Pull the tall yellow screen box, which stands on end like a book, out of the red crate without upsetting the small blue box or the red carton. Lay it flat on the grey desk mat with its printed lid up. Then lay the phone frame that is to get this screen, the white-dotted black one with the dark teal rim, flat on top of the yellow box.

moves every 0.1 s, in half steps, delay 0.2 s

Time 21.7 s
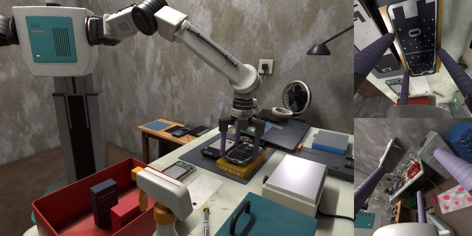C518 R258504396582507443443508419116e210503530 L554592427500600501576500435105e479478462

L503504499
hold
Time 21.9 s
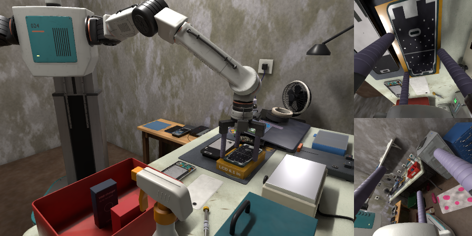C518 R257504396582507443443508418116e210503530 L554593427500600500576500435105e479479462

hold
hold
L503504499500500500511
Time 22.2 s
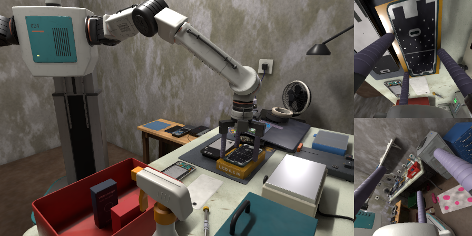C518 R257504396582507443443508418116e210503530 L554593427500600500576500435105e479479462

hold
hold
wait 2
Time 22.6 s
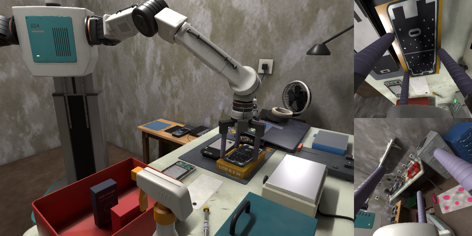C518 R257504396582507443443508418116e210503530 L554593427500600500576500435105e479479462

hold
L503500499
